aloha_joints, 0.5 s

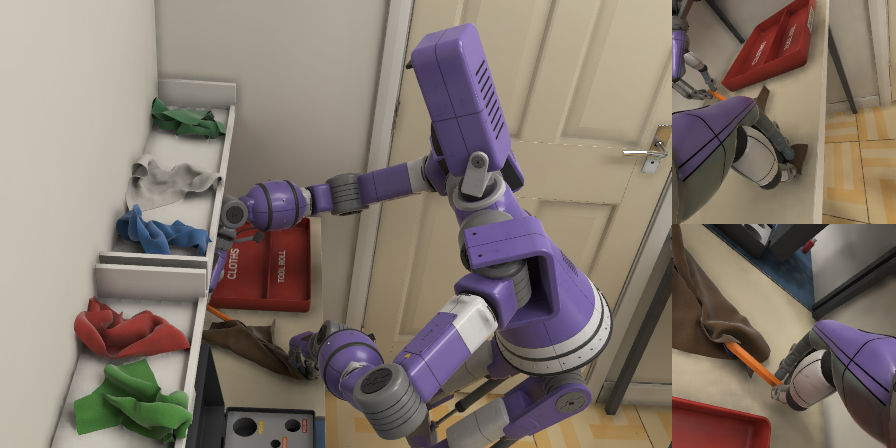R joints 82 22 -46 63 69 -65 -57, 639 -96 55, 17 -8 -98, 27 96 -3, 6, tips 17 37 124, 21 60 125, 4 57 125, -13 52 122. L joints 100 50 -110 121 34 -35 38, 391 63 15, 0 0 -100, -53 85 0, 6, tips 14 -35 124, 21 -54 125, 4 -57 125, -13 -51 122. Torso joints 377. Base. Camera 472 1266 1305, -7 -80 -59, -100 1 9
[1.743, 0.871, -1.924, 2.120, 0.599, -0.618, 0.662, 0.06, 0.014, -0.035, 0.124, 0.021, -0.054, 0.125, 0.004, -0.057, 0.125, -0.013, -0.051, 0.122, 1.431, 0.381, -0.802, 1.097, 1.203, -1.128, -1.002, 0.06, 0.017, 0.037, 0.124, 0.021, 0.060, 0.125, 0.004, 0.057, 0.125, -0.013, 0.052, 0.122, 0.377, 0.000, 0.000, 0.000]

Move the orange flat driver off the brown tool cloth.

[1.735, 0.868, -1.930, 2.111, 0.600, -0.618, 0.662, 0.07, 0.015, -0.034, 0.124, 0.020, -0.055, 0.125, 0.004, -0.057, 0.125, -0.013, -0.051, 0.122, 1.453, 0.370, -0.798, 1.040, 1.252, -1.165, -1.125, 0.00, 0.015, 0.055, 0.117, 0.020, 0.048, 0.121, 0.005, 0.049, 0.122, -0.013, 0.052, 0.122, 0.376, 0.000, 0.000, 0.000]
